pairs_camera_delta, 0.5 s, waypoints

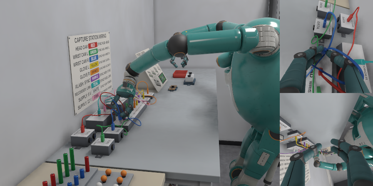R 245 -175 1819, -3 83 -56, 92 -20 -34, 23, tips 0 -21 145, 12 19 147, -12 19 147. L -93 93 1322, -26 88 -40, -96 -20 18, 8, tips 0 8 145, 12 -15 147, -12 -20 147. Base. Camera 1275, -3 -97 -24

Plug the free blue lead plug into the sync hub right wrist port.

R: position x=+0 y=+0 z=+0 grip=-1 thumb thumb_x=+0 thumb_y=+1 thumb_z=-1 index index_x=+0 index_y=+0 index_z=+0 middle middle_x=+0 middle_y=+0 middle_z=+0 | L: position x=+1 y=+1 z=+3 rotation rx=-4.6 ry=-7.3 rz=+4.7 grip=-8 thumb thumb_x=+0 thumb_y=-7 thumb_z=-3 index index_x=+0 index_y=+7 index_z=-3 middle middle_x=+0 middle_y=+7 middle_z=-2
